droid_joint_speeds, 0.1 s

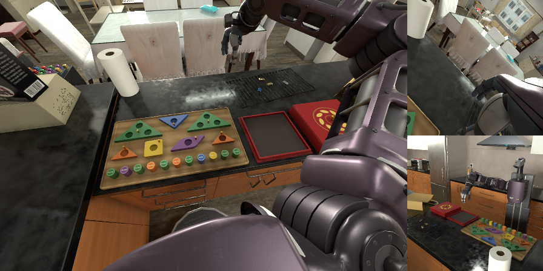R joints 119 56 -107 90 85 -67 37, 574 -274 297, 0 0 -100, 100 -1 0, 58, tips 13 4 105, 20 73 106, 5 76 105, -8 34 56, -18 33 50. Torso joints 665. Base. Head -19 56. Camera 118 -26 545, 53 -18 -83, -32 -95 0

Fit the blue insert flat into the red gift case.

[-0.28, -0.41, -0.06, 0.23, -0.47, 0.09, 0.97, 0.47, 0.000, -0.016, 0.000, 0.000, 0.026, 0.002, 0.000, -0.011, 0.000, 0.000, 0.000, 0.000, 0.000, 0.000, 0.000, 0.000, 0.000, 0.000, 0.00, 0.00, 0.00]
